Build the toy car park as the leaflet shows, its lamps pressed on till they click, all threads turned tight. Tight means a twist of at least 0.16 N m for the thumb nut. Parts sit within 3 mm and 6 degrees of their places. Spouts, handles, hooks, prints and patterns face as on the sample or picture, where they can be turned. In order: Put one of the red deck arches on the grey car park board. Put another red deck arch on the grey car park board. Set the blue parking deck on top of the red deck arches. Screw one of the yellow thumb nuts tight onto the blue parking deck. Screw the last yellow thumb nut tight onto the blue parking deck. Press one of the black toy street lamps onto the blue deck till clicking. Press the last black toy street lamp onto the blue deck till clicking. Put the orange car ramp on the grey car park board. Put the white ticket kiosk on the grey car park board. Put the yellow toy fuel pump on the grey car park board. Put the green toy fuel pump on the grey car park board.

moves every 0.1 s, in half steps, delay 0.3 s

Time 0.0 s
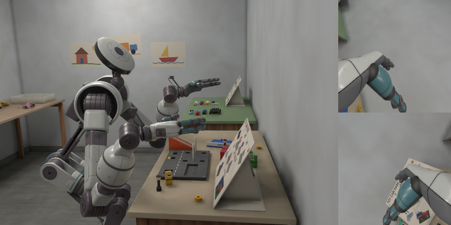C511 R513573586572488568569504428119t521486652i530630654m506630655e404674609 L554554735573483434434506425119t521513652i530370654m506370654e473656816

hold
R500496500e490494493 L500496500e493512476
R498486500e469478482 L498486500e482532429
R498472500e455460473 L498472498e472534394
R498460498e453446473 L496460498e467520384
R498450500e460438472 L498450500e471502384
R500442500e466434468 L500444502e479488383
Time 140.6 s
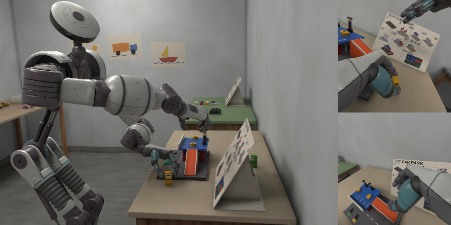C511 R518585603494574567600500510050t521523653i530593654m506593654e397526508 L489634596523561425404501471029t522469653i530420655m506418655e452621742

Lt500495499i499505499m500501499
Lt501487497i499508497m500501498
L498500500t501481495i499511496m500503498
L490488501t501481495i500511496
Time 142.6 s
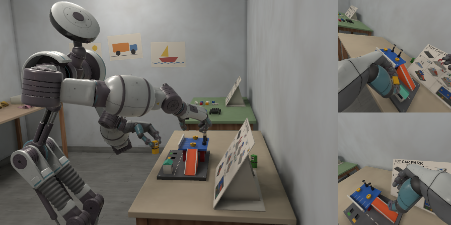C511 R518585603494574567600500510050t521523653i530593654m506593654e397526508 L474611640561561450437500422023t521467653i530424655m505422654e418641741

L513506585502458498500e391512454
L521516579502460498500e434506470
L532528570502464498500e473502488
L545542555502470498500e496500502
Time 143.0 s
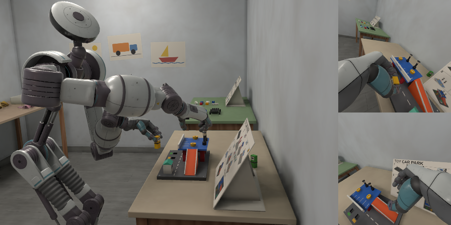C511 R518585603494574567600500510050t521523653i530593654m506593654e397526508 L476610659573561469461500408023t521467653i530424655m505422654e390647733

L552552535500478498500e506500504
L551558515e510500505
L548556501500496500500e512500505
L540546496500498500500e512498501
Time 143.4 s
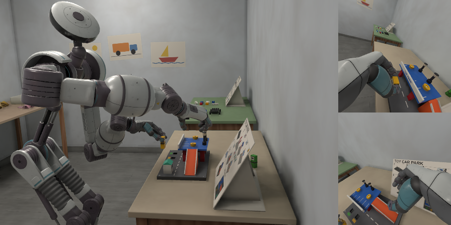C511 R518585603494574567600500510050t521523653i530593654m506593654e397526508 L484617672578561486482500402023t521467653i530424655m505422654e382648730

L530534496
L516520497
hold
hold
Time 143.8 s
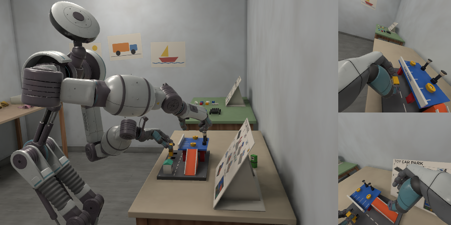C511 R518585603494574567600500510050t521523653i530593654m506593654e397526508 L493627673579560489486500401023t521467653i530424655m505422654e384648731

hold
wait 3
L502500500498498500500
L502502500
L500504500
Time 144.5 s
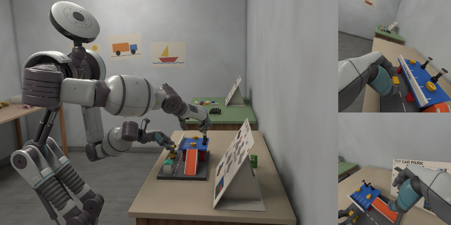C511 R518585603494574567600500510050t521523653i530593654m506593654e397526508 L495629673579560489486500401023t521467653i530424655m505422654e384648731

L500510500
L500514500
L500516500
L500516500t503482496
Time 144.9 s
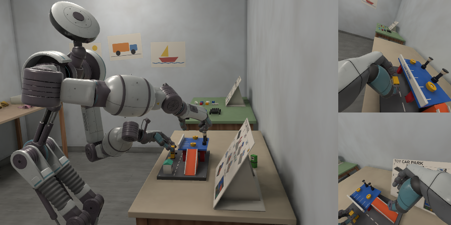C511 R518585603494574567600500510050t521523653i530593654m506593654e397526508 L495629673579560489487499401023t521467653i530424655m505422654e384648730

L500510500
hold
hold
R499500518t500501500i500499500m500499500 Lt502487497i500509497m500503499
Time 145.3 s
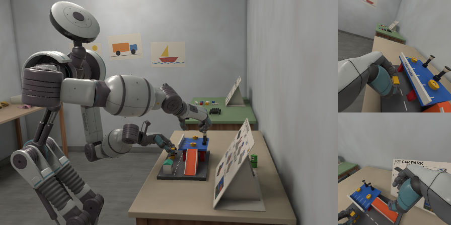C511 R518585603494574567600500510050t521523653i530593654m506593654e397526508 L495633673579560489487499401023t522466653i530424655m505422654e383648731

R500500542t500502500 L500498500t501496499i500503499m500501500
R504502572496502500500t500507500i499496500m500498500 Lt500501500i500499500m500499500
R511504591494508500500t500500501i500501500m500500501
R519506593492512500500t500499500i500500501e572452532 Lt500501500i500499500m500499500
R527508584490516499500t500497500i500501500m500501500 Lm500499500e504500504
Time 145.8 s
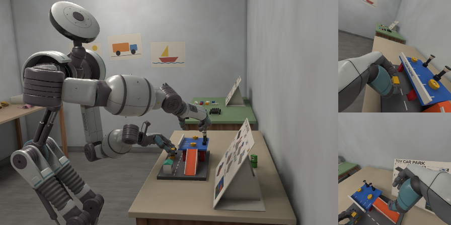C511 R518585608494574567600500509048t521524653i530593654m506592654e401524509 L495632673579560489487499401024t522467653i530423655m505422654e383648731

R534510574486518501500 Lt500503500i500497500m500497500
R544512569482524501500 Lt500506500i500492500m500493500
R556518563480532501500 Lt500508500i500488500m500490500
R565516556478536501500 L500500500t500507500i500489500m500490500
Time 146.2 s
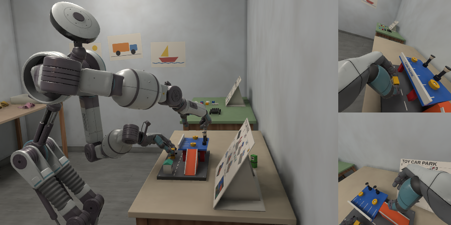C511 R521587624498577563600501502048t521524653i530592655m506592655e412518515 L495632673579560489487499401027t521469653i530422655m505421654e383648731

R565516548478536503500 L498496502t500503500
R564516542478534505500e596490580 L490484501
R564516542478534507500e595482588 L482472507500502500500t500499500m501500500
R566516540477534509500e595482598 L480456527500510502500t500501500i500499500m501499500
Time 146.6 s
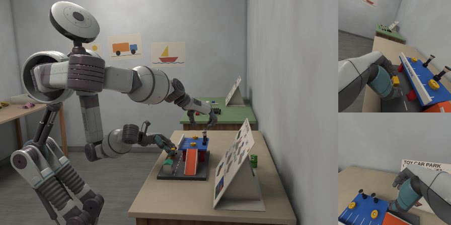C511 R532590636508585552599501483048t521524653i530592654m506593654e430518525 L495632673579560489487500401045t521476653i530411655m505411654e383648731

R566520540477534509500e592486607 L487452555500518502500
R568518542477534511500 L507458583500528504500
R566520544477534513500 L524474600502534504500e503472648
R566522542479536513500 L532482606502538504500e508460671
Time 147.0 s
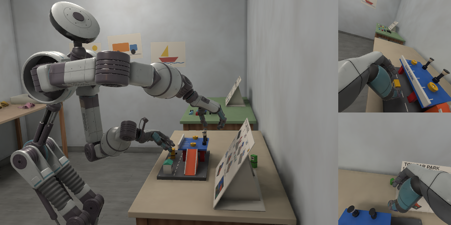C511 R547594645515593534591501458048t521524653i530592654m506593654e453515548 L491626676578561486483499402049t521477653i530408655m506408654e382648737

R568520538481534513500 L536482608502540504500e506444681
R572522534481534515500 L534482604502540504500t500499500e502428680
R574522528483532517500 L532482602504538504500e496412674
R581524521485530515500 L532482598502536504500e474418639
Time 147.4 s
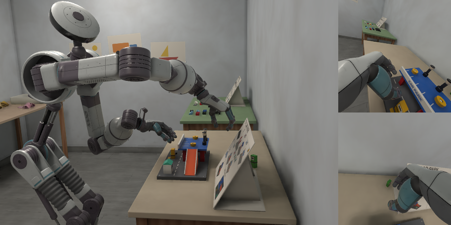C511 R559598652514597519580501440048t521524653i530592654m506593654e465514566 L495621692572563471463500407050t521478653i530407655m506407654e383643760

R586526509487528513500 L533484594502534502500e454432598
R587530491489522511500 L531486592502532502500e456428596
R590528473494516508500 L531484594504534502500
R583534455496510504500e507578581 L534482598504536502500
